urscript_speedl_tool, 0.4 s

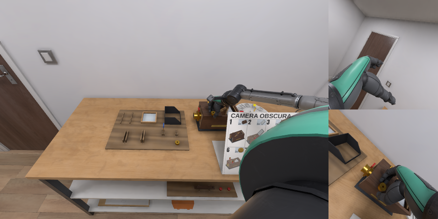R 273 524 567, 2 100 -1, -13 2 99, 30, tips 15 24 125, 24 69 126, 6 69 125, -10 41 65, -21 39 59. L -587 -15 16, 27 15 95, 84 44 -31, 96, tips 15 12 123, 21 -106 124, 4 -106 125, -13 -107 122, -28 -104 102. Base. Head -30 41. Camera 667, 0 66 75, 100 0 0

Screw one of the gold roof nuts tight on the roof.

speedl(in_tool([-0.004, 0.002, -0.001, 0.01, -0.01, -1.12]), a=5) # right
rq_move(176) # right
set_thumb([0.000, 0.000, 0.000]) # right
set_index([0.000, 0.000, 0.000]) # right
set_middle([0.000, 0.000, 0.000]) # right
set_ring([0.000, 0.000, 0.003]) # right
set_little([0.000, 0.000, 0.000]) # right
speedl(in_tool([0.000, 0.000, 0.000, 0.00, 0.00, 0.00]), a=5) # left
rq_move(0) # left
set_thumb([0.000, 0.000, 0.000]) # left
set_index([0.000, 0.000, 0.000]) # left
set_middle([0.000, 0.000, 0.000]) # left
set_ring([0.000, 0.000, 0.000]) # left
set_little([0.000, 0.000, 0.000]) # left
set_base([0.000, 0.000, 0.000])
set_head([0.00, 0.00])
